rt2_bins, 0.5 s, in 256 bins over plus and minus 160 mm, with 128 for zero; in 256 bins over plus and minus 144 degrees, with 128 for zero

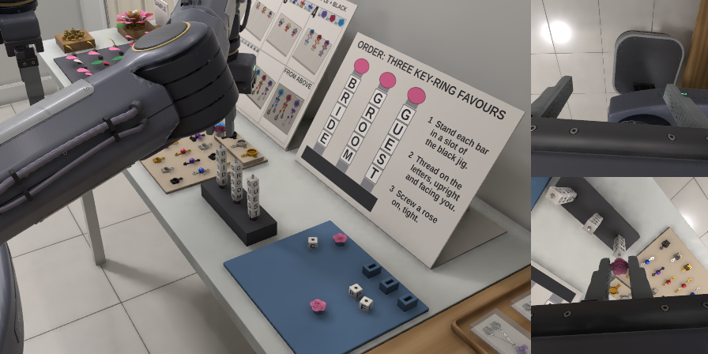R 523 141 143, 0 1 -100, -82 57 0, 21. L 262 217 230, 0 0 -100, 0 -100 0, 110. Base. Camera 230 -654 615, 35 75 -56, 91 -42 0

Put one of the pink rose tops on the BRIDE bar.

0 128 128 118 128 128 128 254 128 128 128 128 128 128 0 128 128 128
